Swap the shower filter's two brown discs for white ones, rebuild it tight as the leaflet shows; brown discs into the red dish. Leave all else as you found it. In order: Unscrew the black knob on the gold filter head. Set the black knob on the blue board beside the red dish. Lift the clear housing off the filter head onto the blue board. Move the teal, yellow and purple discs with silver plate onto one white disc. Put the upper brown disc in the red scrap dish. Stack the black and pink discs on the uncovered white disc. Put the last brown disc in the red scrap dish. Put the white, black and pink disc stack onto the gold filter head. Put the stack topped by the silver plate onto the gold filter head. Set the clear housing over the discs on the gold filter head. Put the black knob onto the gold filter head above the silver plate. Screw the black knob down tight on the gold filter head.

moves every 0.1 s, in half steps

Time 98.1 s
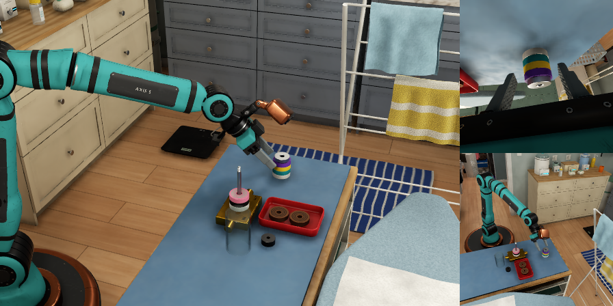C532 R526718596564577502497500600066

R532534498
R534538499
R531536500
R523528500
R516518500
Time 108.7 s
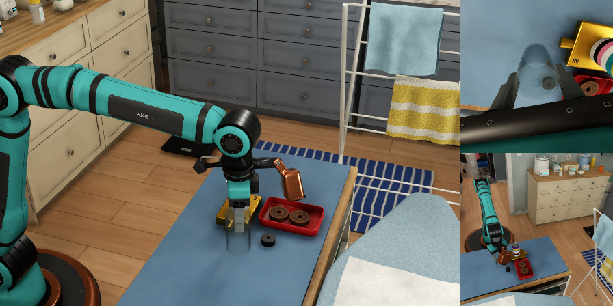C532 R501710518500600500496500600058

R498434508
R498408514
R499390527
R500384544
R503388563
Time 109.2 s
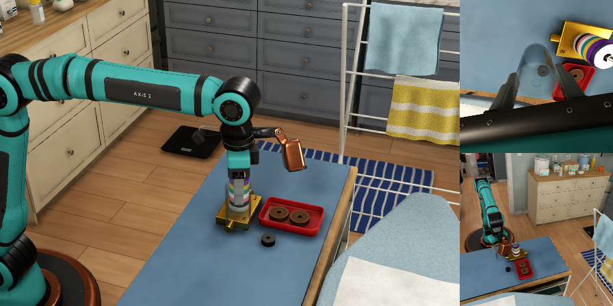C532 R501693521500600499497501600058

R503394580
R504406592
R503418601
R503442601
R504466592
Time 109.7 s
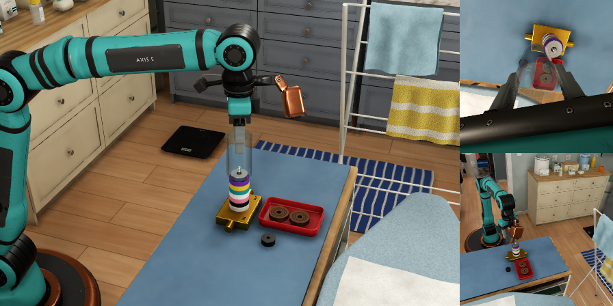C532 R501672540500600499497501600058

R501494565
R500512537
R498514514
hold
hold
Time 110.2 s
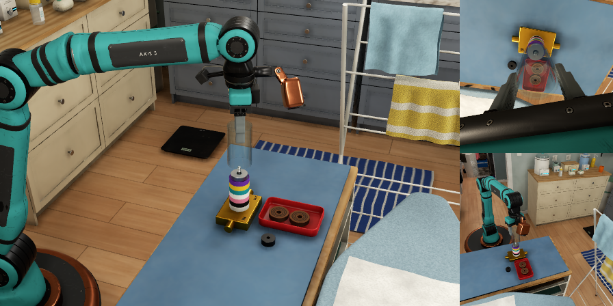C532 R502672551500600499497501600058

hold
hold
R498498499
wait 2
R496504499
R497514497
R496530499
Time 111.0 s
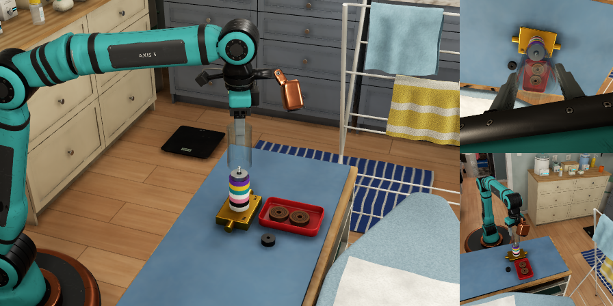C532 R502674551500600500497500600058

R498544499
R498556501
R498562501
R498564501
R498566501
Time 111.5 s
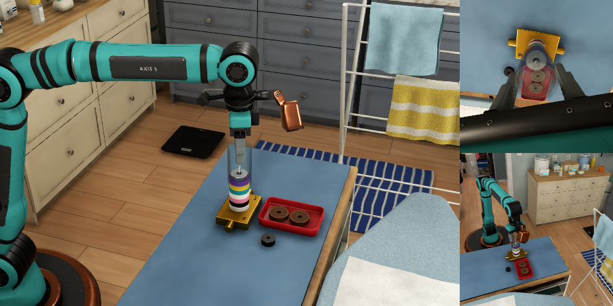C532 R502686551500600500497500600058

R498566499
R498566499
R498556499
R498546501
R498536501
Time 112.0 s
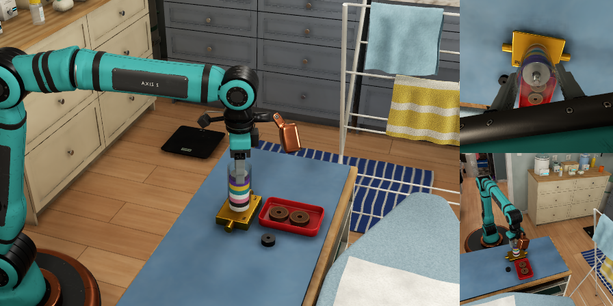C532 R502701551500600500497500600058

R498528501
R498516501
R498504499500498500520
hold
R498498499500500500500
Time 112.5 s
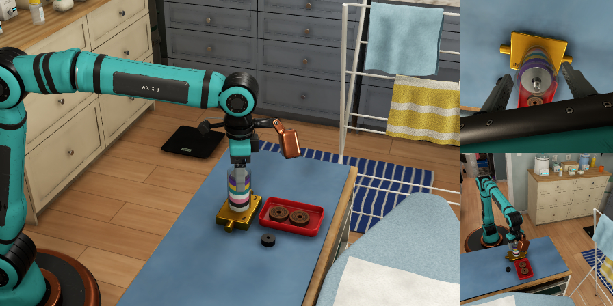C532 R502704551500600500496500600078

R498498501
hold
hold
hold
R500486500
R500470500
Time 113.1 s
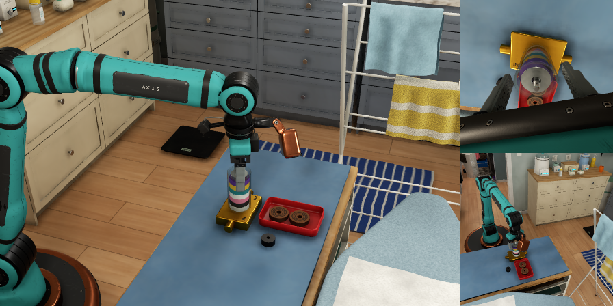C532 R502704551500600500497500600078

R500440500
R499418496500496500500
R506416485500490500500
R515432469500482500500
R528470452502472501500
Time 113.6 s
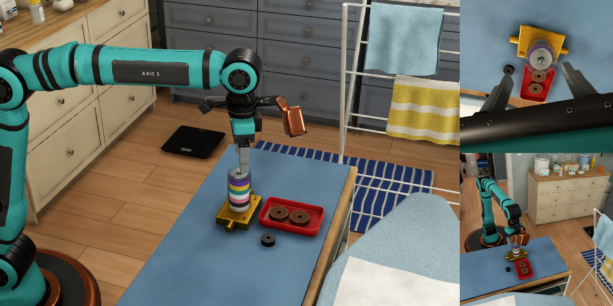C532 R504688547500600500489500599078

R533502439502462501500
R537530433500458500500
R534542437500456500474
R531552440500456500500
R530560444500456500500
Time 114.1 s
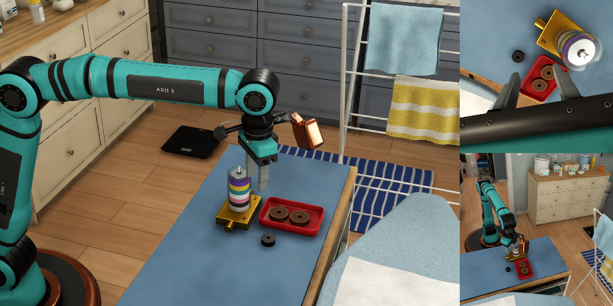C532 R512696533500600501457499590052

R529568446499458498500
R528576452499460498500
R522584458500464500500
R517588467500472500500
R509572482500484500500
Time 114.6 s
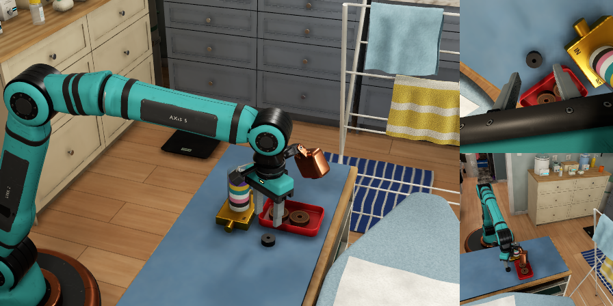C532 R518713524500600501435499576052

R504548493
R500522500498498499500
hold
R498500501
R498498501
hold
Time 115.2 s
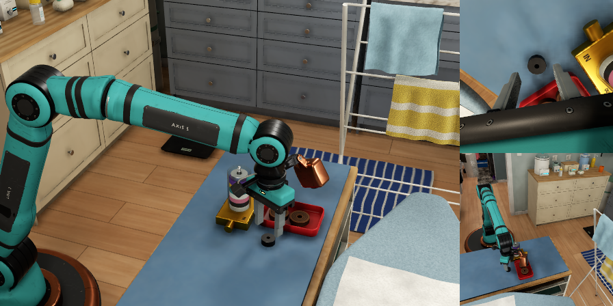C532 R518720523500600500433500574052

hold
R498506501
R498518501
R498534501
R498544501
R498540501
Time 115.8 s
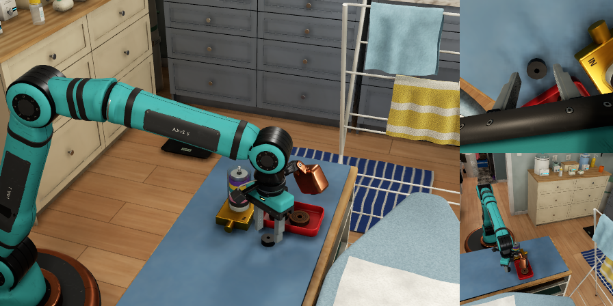C532 R518725523500600500433500574052

R498530501
R498514501
R498504501
hold
R498498501501500498460
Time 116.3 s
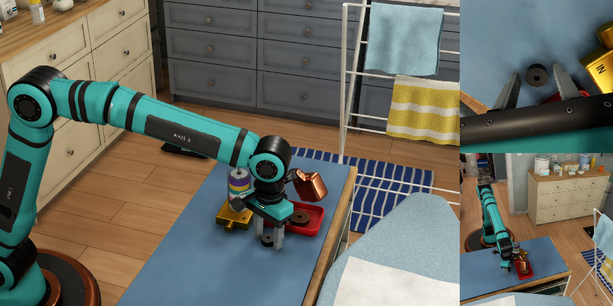C532 R518729523500600500433500574052

R498496501501500498460
R498496501500500500460
R499496502500500500490
R499498502500500500490
R499498502500500500490
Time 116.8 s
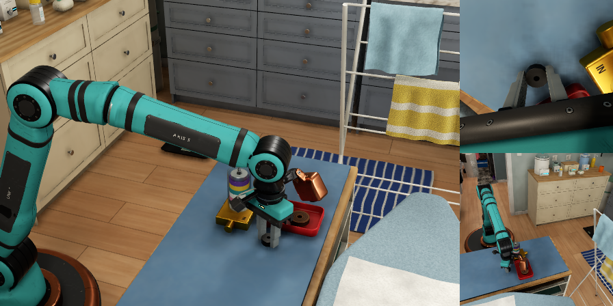C532 R518729523500600500433500574031

hold
hold
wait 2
R498484501
R496470501500498500500
R491444504500494500500
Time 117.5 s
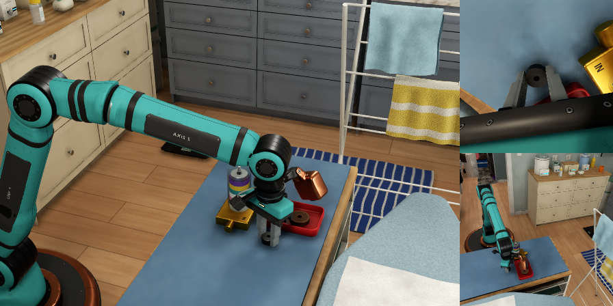C532 R518728523500600500432500574030

R482422505500488500500
R467404507500478500500
R455398513500468500500
R447400519500462500500
R449410526500460500500
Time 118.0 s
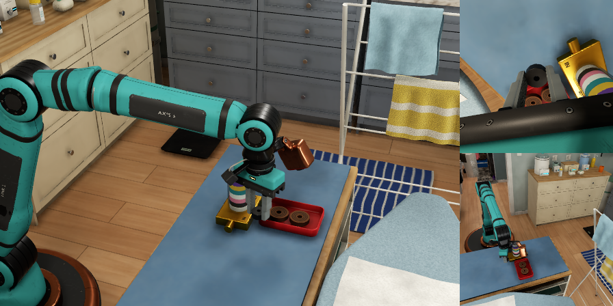C532 R511708525500600500420500560030

R456422540500460500500
R462432554500460500500
R472444573500460500500
R479454585499460502500
R486464589501460502500
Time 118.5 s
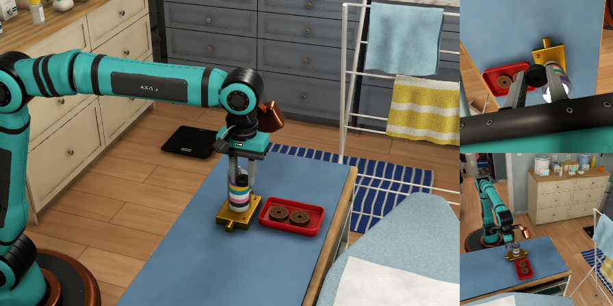C532 R504695535501600500406501535030

R489474586502464501500
R492484566502474501500
R494492544500484500500
R496498522500492500500
hold
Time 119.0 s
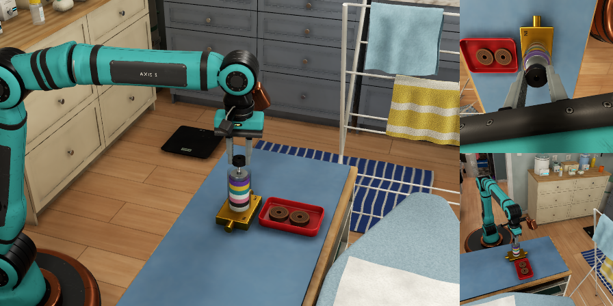C532 R502691550500600500401500513030

hold
hold
hold
R499504502
R499508502
R499514502
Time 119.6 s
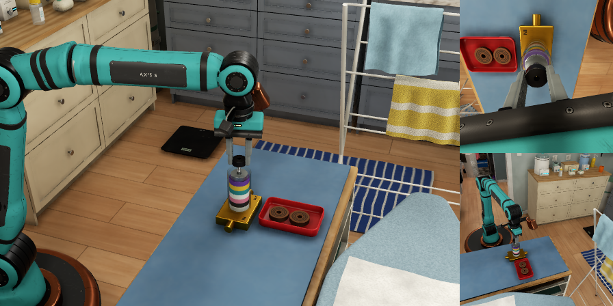C532 R502692551500600500401500512030

R498516499
R498516499
R498514499
hold
R498502501
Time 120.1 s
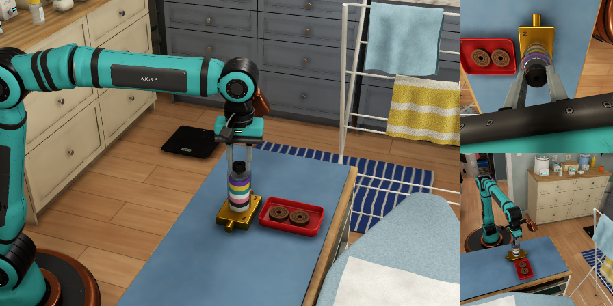C532 R502695551500600500401500512031

hold
hold
R499498502500546500500
R499498502500592500500
R499498502500626500500
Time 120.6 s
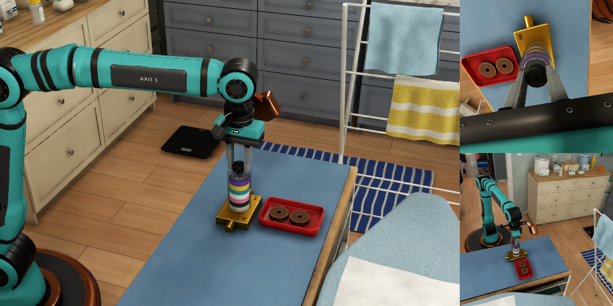C532 R502695551500600500407500536030

R499498502500634500500
R499498502500634500500
R499498502500634500500
R500498500500634500500
R500498500500634500500
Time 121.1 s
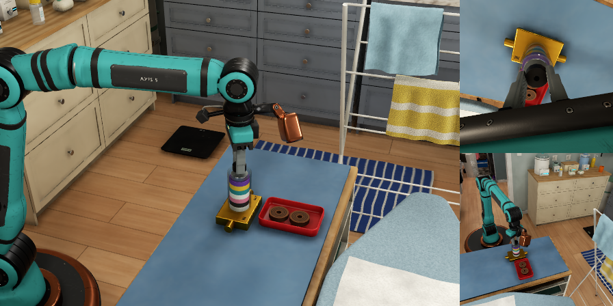C532 R501695551500600500484500599030

R500498500498634499500
R500498500498634499500
R500498500498634499500
R500498500500634500500
R501498498500634500500
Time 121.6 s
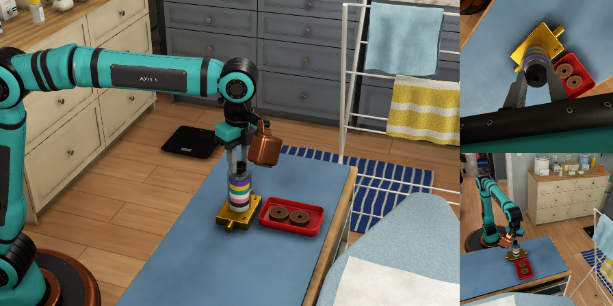C532 R502695551500600501583500555030

R501498498500634500500
R499498498500634500500
R499498498500634500500
R499498498500634500500
R499498498500634500500
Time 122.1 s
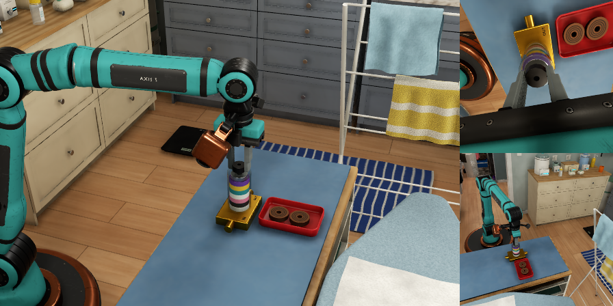C532 R502695551501600500594500465030

R499498498500636500500
R497498497500628500500
R496498499502588501500
R496498499502542501500
hold
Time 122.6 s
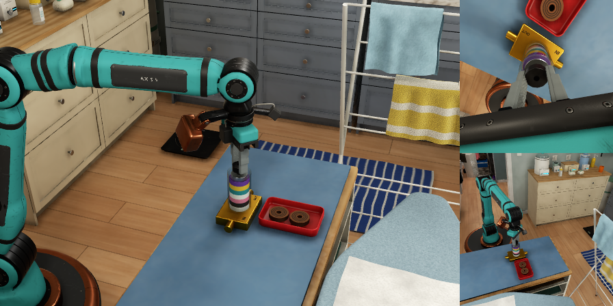C532 R502696551501600500540500408030

hold
hold
R496498499500502500515
hold
hold
hold
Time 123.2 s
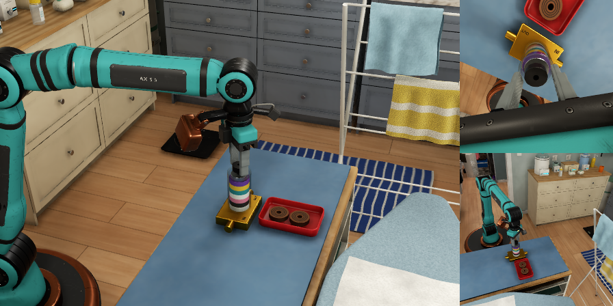C532 R502696551501600500539500408045

R498498499502474501500
R498496501500430500500
R498496501500390500500
R499496502500372500500
R500498500500368500500
